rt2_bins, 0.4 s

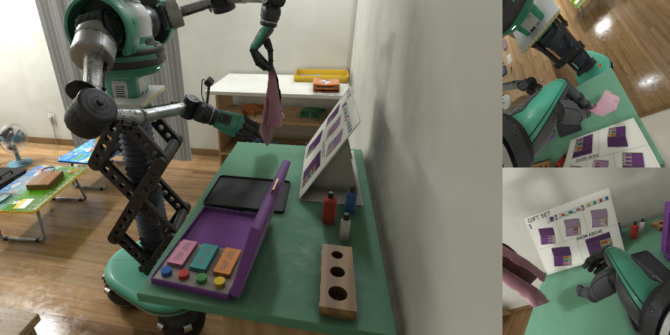R 420 -104 962, 47 65 -59, 83 -56 4, 38, tips 15 21 124, 21 73 125, 4 73 125, -13 74 122, -27 76 109. L 486 53 1145, 42 0 -91, 91 -3 42, 0, tips 9 -42 124, 20 -47 124, 4 -53 127, -13 -47 122, -27 -49 110. Base. Camera 499 -1200 1358, -6 89 -45, 100 6 -2

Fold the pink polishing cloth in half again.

0 133 164 130 148 117 80 154 128 128 128 128 128 128 128 128 128 128 128 128 128 128 128 128 128 128 128 128 128 255 128 128 128 128 128 128 128 128 128 128 128 128 128 128 128 128 128 128
